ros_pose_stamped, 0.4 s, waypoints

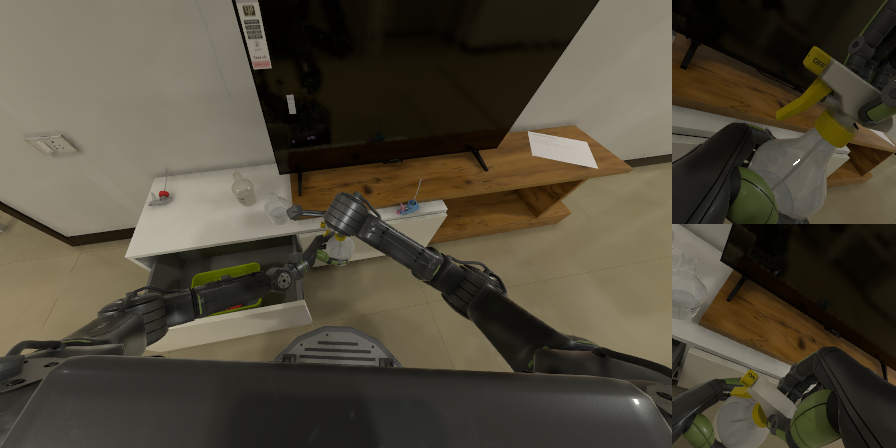R 441 1 614, -2 -2 -100, 100 -5 -2, 14, tips 15 31 124, 21 60 125, 4 59 125, -13 57 122, -28 58 109. L 440 -6 491, 12 -93 -34, -99 -13 1, 68, tips 14 -5 124, 21 -88 125, 4 -88 125, -13 -87 122, -28 -89 109. Base. Camera 93 3 1139, 57 2 -82, 4 -100 0
right_pose: {position: {x: 0.4405, y: 0.0015, z: 0.6142}, orientation: {x: -0.724, y: -0.689, z: 0.012, w: 0.001}}
right_gripper: {position: 0.0138}
right_thumb: {thumb_x: 0.0153, thumb_y: 0.0308, thumb_z: 0.1243}
right_index: {index_x: 0.0211, index_y: 0.0605, index_z: 0.1251}
right_middle: {middle_x: 0.0040, middle_y: 0.0586, middle_z: 0.1246}
right_ring: {ring_x: -0.0128, ring_y: 0.0566, ring_z: 0.1217}
right_little: {little_x: -0.0279, little_y: 0.0577, little_z: 0.1094}
left_pose: {position: {x: 0.4399, y: -0.0058, z: 0.4913}, orientation: {x: 0.617, y: -0.536, z: 0.431, w: 0.381}}
left_gripper: {position: 0.0682}
left_thumb: {thumb_x: 0.0139, thumb_y: -0.0048, thumb_z: 0.1243}
left_index: {index_x: 0.0208, index_y: -0.0880, index_z: 0.1251}
left_middle: {middle_x: 0.0038, middle_y: -0.0879, middle_z: 0.1254}
left_ring: {ring_x: -0.0128, ring_y: -0.0873, ring_z: 0.1219}
left_little: {little_x: -0.0277, little_y: -0.0893, little_z: 0.1092}
base: {forward: 0.0000, left: 0.0000, turn_left: 0.000}

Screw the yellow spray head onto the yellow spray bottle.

right_pose: {position: {x: 0.4411, y: 0.0010, z: 0.6144}, orientation: {x: -0.775, y: -0.632, z: 0.014, w: 0.001}}
right_gripper: {position: 0.0000}
right_thumb: {thumb_x: 0.0156, thumb_y: 0.0564, thumb_z: 0.1147}
right_index: {index_x: 0.0204, index_y: 0.0473, index_z: 0.1203}
right_middle: {middle_x: 0.0046, middle_y: 0.0488, middle_z: 0.1198}
right_ring: {ring_x: -0.0118, ring_y: 0.0530, ring_z: 0.1209}
right_little: {little_x: -0.0278, little_y: 0.0584, little_z: 0.1094}
left_pose: {position: {x: 0.4399, y: -0.0055, z: 0.4915}, orientation: {x: 0.618, y: -0.536, z: 0.432, w: 0.380}}
left_gripper: {position: 0.0534}
left_thumb: {thumb_x: 0.0160, thumb_y: -0.0301, thumb_z: 0.1224}
left_index: {index_x: 0.0210, index_y: -0.0750, index_z: 0.1251}
left_middle: {middle_x: 0.0039, middle_y: -0.0806, middle_z: 0.1243}
left_ring: {ring_x: -0.0125, ring_y: -0.0838, ring_z: 0.1219}
left_little: {little_x: -0.0274, little_y: -0.0896, little_z: 0.1091}
base: {forward: 0.0000, left: 0.0002, turn_left: 0.000}
